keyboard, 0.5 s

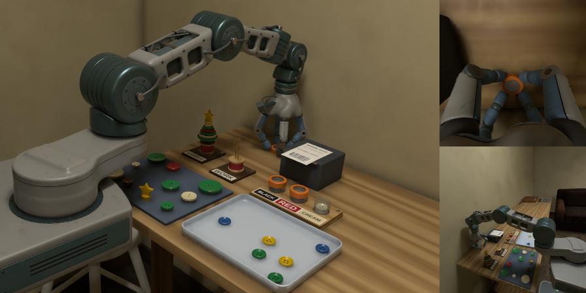R 201 540 1275, 0 100 0, 0 0 100, 43, tips 0 -32 156, 30 0 155, 0 29 155, -30 0 155. Base. Camera 560, 3 40 92, 100 -6 0

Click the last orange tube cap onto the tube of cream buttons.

> f1 z13 thumb 0 -4 2 index 8 0 3 middle 0 8 3 ring -8 0 3
